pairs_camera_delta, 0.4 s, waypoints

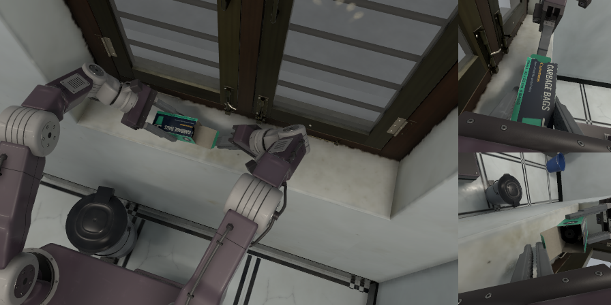R -27 -27 1114, -69 0 72, -65 -42 -63, 8. L -150 -71 1109, 75 42 51, -31 91 -29, 56. Camera 1073, 0 -41 -91

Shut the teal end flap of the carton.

R: position x=-15 y=-15 z=-37 rotation rx=-4.4 ry=+12.9 rz=-3.9 grip=+1 | L: position x=+1 y=+1 z=+0 rotation rx=-0.1 ry=+0.0 rz=+0.2 grip=-6
